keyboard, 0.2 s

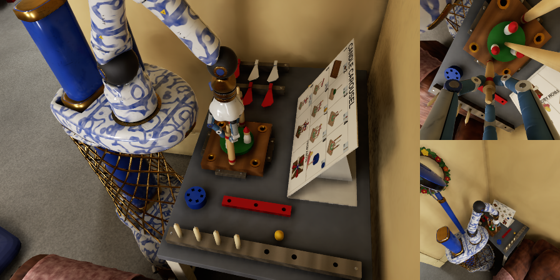R -53 748 659, -3 100 0, 99 3 -12, 15, tips 0 -17 146, 13 8 146, -13 8 146. Base. Camera 1694, -11 75 65, 99 14 0

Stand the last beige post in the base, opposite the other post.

> r1 x15 thumb 0 -2 1 index 3 2 2 middle -3 1 2
